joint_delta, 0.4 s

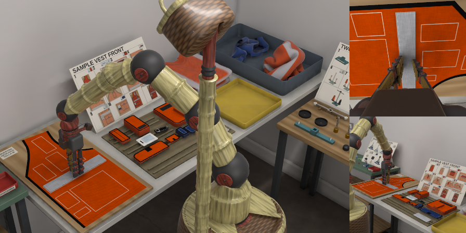R joints -25 28 16 89 0 46 -67, 598 264 38, 0 0 -100, 100 4 0, 28. Torso joints 114. Base. Camera -856 1086 1450, 60 -55 -58, -68 -74 1

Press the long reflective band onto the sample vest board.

R500496497500500507500501 B500500500
